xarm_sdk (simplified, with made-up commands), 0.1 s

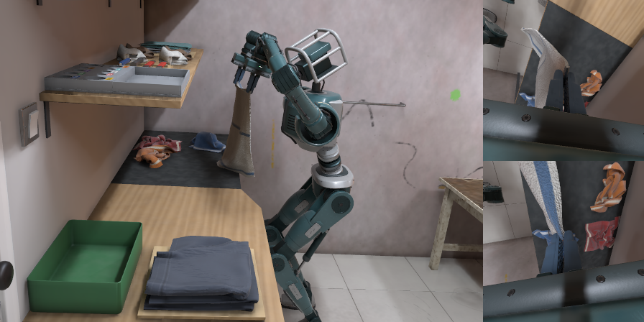R 379 -113 1208, 32 0 -95, 92 22 31, 4. L 330 120 1209, 28 0 -96, 94 22 27, 4. Base. Camera 444 2022 1516, -5 -95 -31, -100 3 6
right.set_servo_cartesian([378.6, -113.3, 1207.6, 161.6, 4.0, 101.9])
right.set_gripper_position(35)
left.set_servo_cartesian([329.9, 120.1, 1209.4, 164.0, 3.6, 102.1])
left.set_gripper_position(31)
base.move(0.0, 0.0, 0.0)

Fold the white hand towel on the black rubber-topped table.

right.set_servo_cartesian([355.5, -115.3, 1233.7, 162.1, 2.0, 95.9])
right.set_gripper_position(0)
left.set_servo_cartesian([331.3, 121.2, 1235.3, 162.7, 1.8, 96.1])
left.set_gripper_position(0)
base.move(0.1, 0.0, 0.0)
